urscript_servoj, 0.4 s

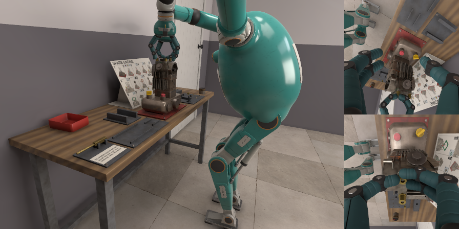R joints 128 20 -79 82 106 -88 86, 411 137 975, -1 0 -100, 100 4 -1, 3, tips 0 -11 130, 12 4 128, -12 14 132. L joints 93 125 -61 135 123 -72 -121, 327 326 1002, 11 -24 -97, 91 42 0, 63, tips 0 41 145, 12 -39 147, -12 -39 147. Torso joints 417. Base. Camera -89 1158 1063, 38 -86 -33, -91 -42 4
servoj([2.2363, 0.3464, -1.3763, 1.4228, 1.8517, -1.5355, 1.5075]) # right
rq_move(248) # right
set_thumb([0.000, -0.011, 0.130]) # right
set_index([0.012, 0.004, 0.128]) # right
set_middle([-0.012, 0.014, 0.132]) # right
servoj([1.6310, 2.1779, -1.0636, 2.3649, 2.1433, -1.2560, -2.1039]) # left
rq_move(128) # left
set_thumb([0.000, 0.041, 0.145]) # left
set_index([0.012, -0.039, 0.147]) # left
set_middle([-0.012, -0.039, 0.147]) # left
set_torso([0.417])
set_base([0.000, 0.000, 0.0000])

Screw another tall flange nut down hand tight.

servoj([2.3075, 0.3645, -1.4794, 1.4132, 1.9414, -1.4531, 2.4362]) # right
rq_move(255) # right
set_thumb([0.000, -0.005, 0.126]) # right
set_middle([-0.012, 0.005, 0.128]) # right
servoj([1.6324, 2.1786, -1.0621, 2.3649, 2.1446, -1.2572, -2.1035]) # left
rq_move(127) # left
set_index([0.012, -0.040, 0.147]) # left
